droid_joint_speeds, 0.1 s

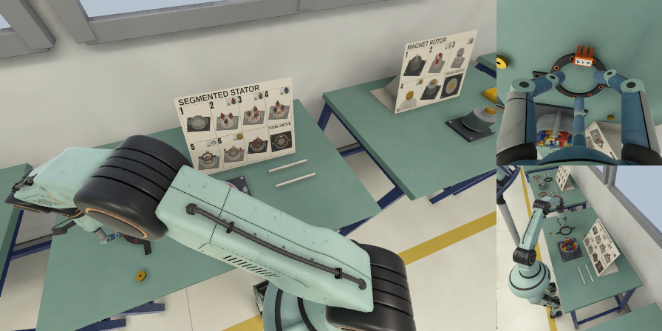R joints -55 56 65 -11 65 77, 365 491 67, 2 -17 -98, 96 -28 6, 50, tips 0 -33 146, 29 16 147, -28 16 147. Torso joints 317. Base. Camera 36 188 697, 53 -18 -83, -32 -95 0

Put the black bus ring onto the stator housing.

[-0.04, 0.15, -0.22, 0.00, 0.06, 0.34, 0.65, 0.000, 0.000, 0.000, 0.000, 0.000, 0.000, 0.000, 0.000, 0.000, 0.000, 0.000, 0.000, 0.00]
